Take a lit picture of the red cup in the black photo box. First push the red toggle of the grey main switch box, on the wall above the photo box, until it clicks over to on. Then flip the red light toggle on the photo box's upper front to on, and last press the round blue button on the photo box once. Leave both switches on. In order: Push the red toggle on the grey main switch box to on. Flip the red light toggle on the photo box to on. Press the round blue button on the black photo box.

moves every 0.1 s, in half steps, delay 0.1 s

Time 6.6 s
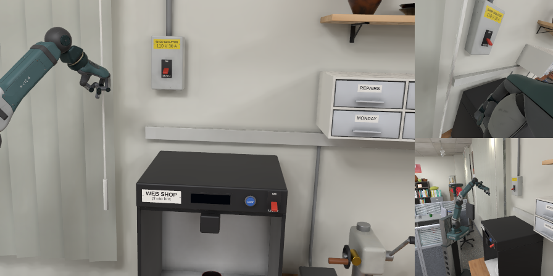C513 R413550619490591540591492540000t521544581i518548625m506544574e354571537

R583516538528526504500
R584518540530524503500
R582520540532522503500
R578520541532520503500
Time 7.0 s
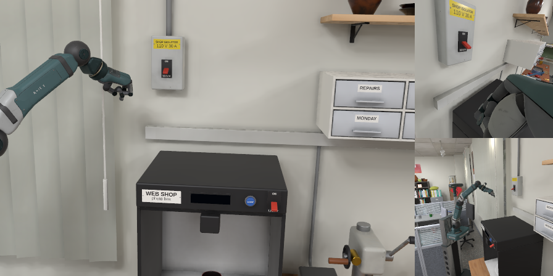C513 R431553628497581559597489520000t521544581i518548625m506544574e358572539

R573516540533518500500
R567514540535518500500
R562512537535516502500
R555508534537514501500
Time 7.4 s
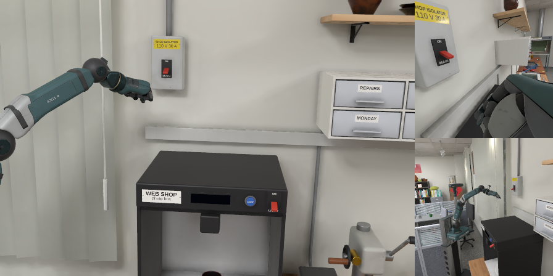C513 R447556638505564577599489503000t521544581i518548625m506544574e361574541

R551506531537512499500
R541500527537510499500
R536496522537508499500
R529490518539506499500
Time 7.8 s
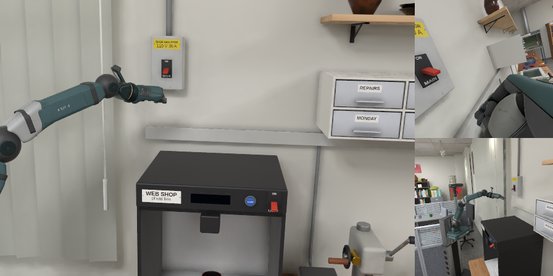C513 R458557646512541590599491491000t521544581i518548625m506544574e364575543

R524486513539506499500
R518482508539504499500
R514480505539502499500
R509476502538500497500
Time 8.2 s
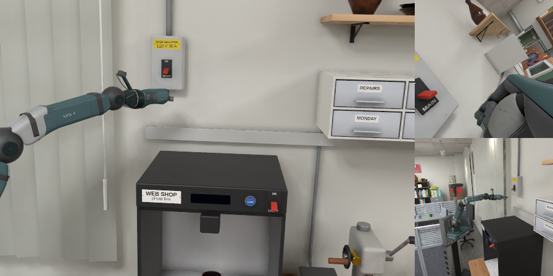C513 R463553650516513598599494484000t521544581i518548625m506544574e365576544

R505474497536500497500
R500472492536498497500
R496472491536496497500
R496476491530496497500
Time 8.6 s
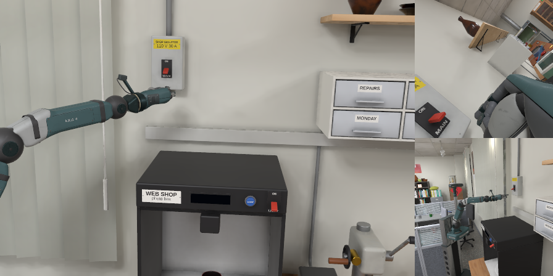C513 R465546649516486598599497484000t521544581i518548625m506544574e365576544

R496482493520498497500
R499490494510498498500
R500498498504500499500
R500500500
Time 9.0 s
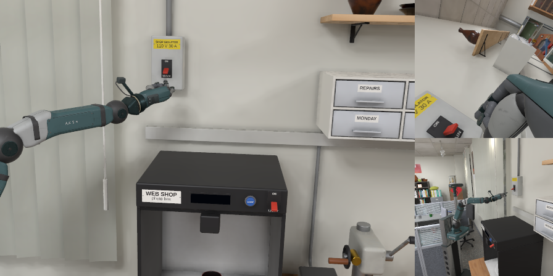C513 R464541648513470594599498485000t521544581i518548625m506544574e365576544

hold
R499500502
R498496519500498500500
R495494540500494500500
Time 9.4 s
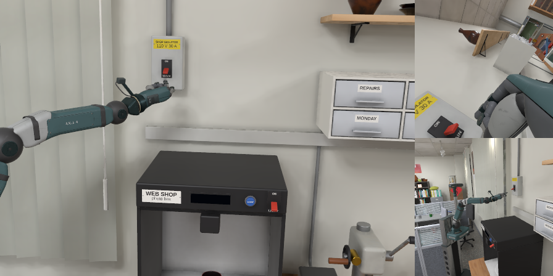C513 R463541648513469594599498486000t521544581i518548625m506544574e365576544

R497494554500494500500
R497494558500494500500
R498496554500494500500
R500496543500496500500
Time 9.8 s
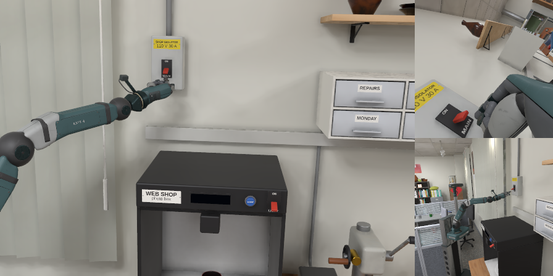C513 R463540660508469595600498490000t521544581i518548625m506544574e370580551

R502488524500498500500
R502478508
R499472496
R499474494
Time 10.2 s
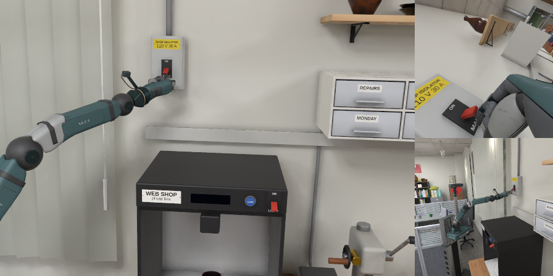C513 R463537665507470595600498492000t521544581i518548625m506544574e374584556

R498468492
R496462491
R494470493i499503501
R495478495
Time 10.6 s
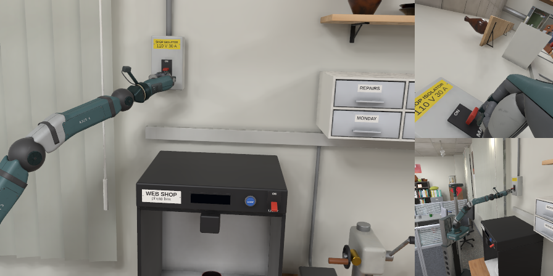C513 R463533664507470595600498492000t521544581i517546624m506544574e375586557

hold
hold
R498496474502502500500
R498496447500506500500
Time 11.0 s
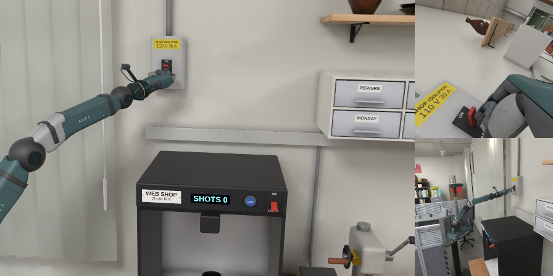C513 R463531663507469595600498491000t521544581i517548624m506544574e375586557

R506508422499508502500
R518522413497512505500
R531538416496512507500i500499500
R540548418496514509500
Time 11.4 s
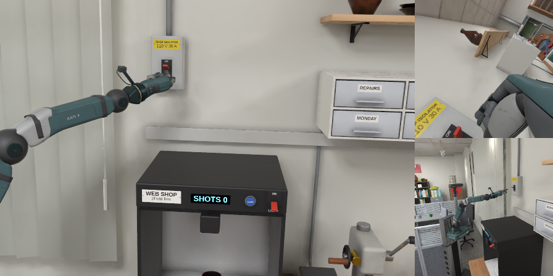C513 R465534646515470594599500484000t521544581i517549625m506544574e367577546

R546552419496514509500
R549554420496514511500
R549552420496514511500
R548552419496516509500
